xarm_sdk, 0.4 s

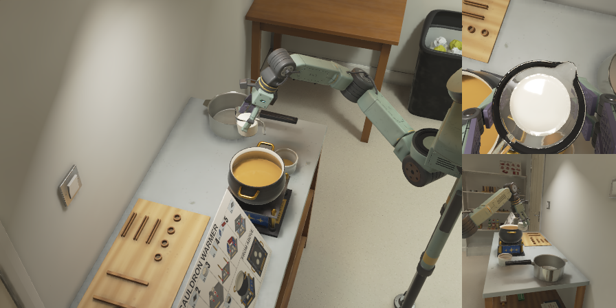R 800 165 277, 36 26 -90, 48 -87 -6, 78. Base. Camera 147 1339 1506, 36 -59 -72, -86 -51 -1
arm.set_servo_cartesian([799.8, 164.8, 276.6, -176.2, -25.8, 27.3])
arm.set_gripper_position(554)
base.move(0.0, 0.0, 0.0)

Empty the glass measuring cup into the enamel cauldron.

arm.set_servo_cartesian([740.1, 223.9, 296.3, -174.4, -24.1, 16.4])
arm.set_gripper_position(439)
